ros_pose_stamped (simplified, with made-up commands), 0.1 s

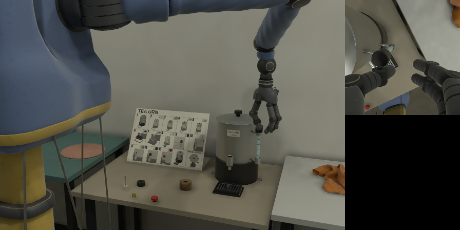R 802 -485 303, 0 0 -100, -42 -91 0, 31, tips 0 -25 175, 15 29 178, -15 29 178. Base. Camera -774 -907 779, 85 47 -26, 48 -88 -1
pose: {position: {x: 0.8023, y: -0.4848, z: 0.3028}, orientation: {x: 0.977, y: -0.215, z: -0.001, w: 0.001}}
gripper: {position: 0.0312}
thumb: {thumb_x: 0.0000, thumb_y: -0.0248, thumb_z: 0.1751}
index: {index_x: 0.0152, index_y: 0.0292, index_z: 0.1781}
middle: {middle_x: -0.0152, middle_y: 0.0287, middle_z: 0.1776}
base: {forward: 0.0000, left: 0.0000, turn_left: 0.000}

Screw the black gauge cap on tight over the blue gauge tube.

pose: {position: {x: 0.8106, y: -0.4713, z: 0.3031}, orientation: {x: 0.986, y: -0.169, z: -0.001, w: 0.001}}
gripper: {position: 0.0397}
thumb: {thumb_x: 0.0000, thumb_y: -0.0339, thumb_z: 0.1772}
index: {index_x: 0.0152, index_y: 0.0293, index_z: 0.1781}
middle: {middle_x: -0.0152, middle_y: 0.0288, middle_z: 0.1775}
